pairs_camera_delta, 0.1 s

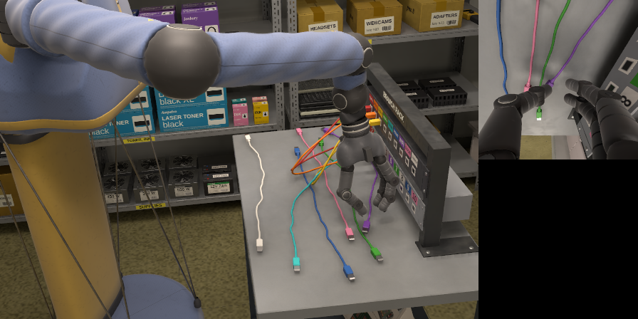R 304 102 1302, 25 91 33, 94 -31 14, 23, tips 0 -23 177, 15 22 178, -15 22 178. Base. Camera 802, -7 -87 -49

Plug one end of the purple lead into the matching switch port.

position x=+0 y=+2 z=+1 rotation rx=+5.4 ry=+11.0 rz=+11.5 grip=+1 index index_x=+0 index_y=+0 index_z=+0 middle middle_x=+0 middle_y=+0 middle_z=+0 | base forward=+0 left=+0 turn_left=+0.0
